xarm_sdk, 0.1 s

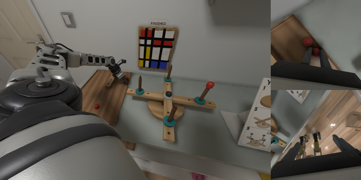R 363 -178 269, 0 0 -100, 0 -100 0, 110. L 437 581 24, 46 -9 -88, -19 -98 0, 26. Base. Head 49 41. Camera 95 64 470, 49 57 -66, 76 -65 0
right.set_servo_cartesian([362.6, -178.3, 268.7, -179.9, 0.0, 0.0])
right.set_gripper_position(850)
left.set_servo_cartesian([436.9, 581.0, 24.1, -179.8, -28.1, -11.1])
left.set_gripper_position(204)
base.move(0.0, 0.0, 0.0)
head.move(49.2, 41.3)

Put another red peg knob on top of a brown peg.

left.set_servo_cartesian([436.9, 581.0, 25.1, -179.8, -28.0, -11.1])
left.set_gripper_position(0)
